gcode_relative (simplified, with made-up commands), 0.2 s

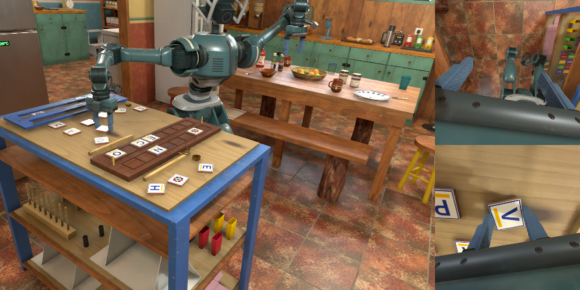R 107 -649 32, 0 -1 -100, 83 55 0, 49. L 349 228 310, 0 0 -100, 0 -100 0, 110. Base. Camera 1274 -1145 557, -64 63 -43, 67 74 7

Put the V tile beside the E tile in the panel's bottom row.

T1 G91 G1 X5.0 Y3.9 Z21.5 A0.0 B0.0 C-0.5 S40.0
